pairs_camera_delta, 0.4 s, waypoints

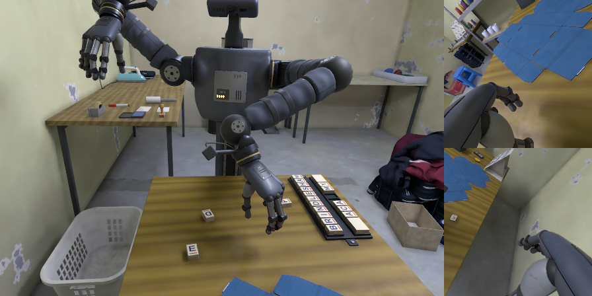R -287 -199 727, -3 93 38, -14 37 -92, 96, tips 15 -12 123, 21 106 124, 4 106 125, -13 107 122, -28 104 102. L 89 171 662, -3 93 38, -69 -29 66, 54, tips 15 -12 125, 24 -81 126, 7 -81 126, -10 -40 66, -21 -39 59. Base. Camera 465, 3 -93 -38

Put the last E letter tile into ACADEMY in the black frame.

L: position x=-144 y=+27 z=-42 rotation rx=-1.1 ry=+26.0 rz=+11.0 thumb thumb_x=+0 thumb_y=+0 thumb_z=+0 index index_x=+0 index_y=+0 index_z=+0 middle middle_x=+0 middle_y=+0 middle_z=+0 ring ring_x=+0 ring_y=+0 ring_z=-1 little little_x=+0 little_y=+0 little_z=+0 | base forward=+0 left=+0 turn_left=+0.0
